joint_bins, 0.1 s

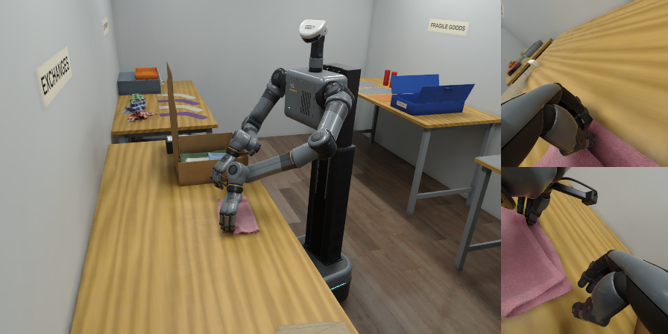R joints 28 19 -55 99 3 -74 56, 542 28 74, 1 1 -100, 98 18 1, 26, tips 17 26 123, 25 67 124, 6 68 124, -15 68 121. L joints 50 46 -79 81 30 -72 112, 645 262 18, 1 0 -100, -66 -75 0, 12, tips 17 -31 124, 25 -61 125, 6 -59 124, -14 -59 121. Torso joints 717. Base. Camera 1207 1431 860, -45 -79 -41, -87 49 1

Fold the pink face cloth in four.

128 128 128 128 128 128 128 69 128 128 128 128 128 128 128 128 128 128 128 128 128 128 128 128 128 128 128 9 128 127 128 128 129 128 128 129 128 128 129 128 128 128 128 128
